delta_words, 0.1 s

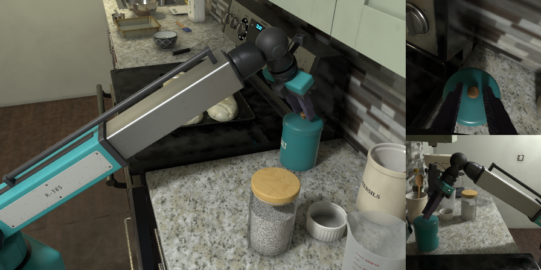R 271 516 920, 45 83 33, 59 0 -81, 36. Camera 685, -1 54 84, 100 1 0

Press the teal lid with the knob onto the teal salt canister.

R left 16 up 19 near 11 cw 1 open 24
